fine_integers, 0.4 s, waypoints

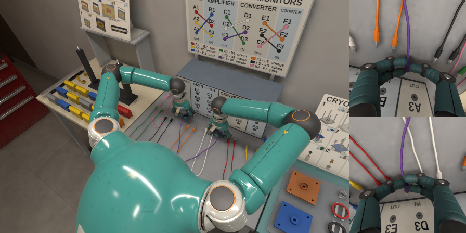R 470 -42 33, 12 2 -99, 10 99 3, 0, tips 0 -12 131, 12 1 130, -12 8 130. L 487 170 36, 12 -1 -99, -24 97 -4, 4, tips 0 11 130, 12 -9 131, -12 -11 131. Base. Camera -114 -277 868, 51 44 -74, 56 -82 -10
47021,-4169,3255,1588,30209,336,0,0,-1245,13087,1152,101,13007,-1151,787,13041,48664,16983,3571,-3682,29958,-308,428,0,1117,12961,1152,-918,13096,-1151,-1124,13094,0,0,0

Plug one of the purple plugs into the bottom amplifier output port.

49251,-3912,1027,3199,29942,1298,0,0,266,11992,1151,-817,12359,-1152,-450,12363,48680,16971,3608,-3684,29957,-305,0,0,-259,11893,1151,-11,12577,-1152,32,12406,4,-1,0
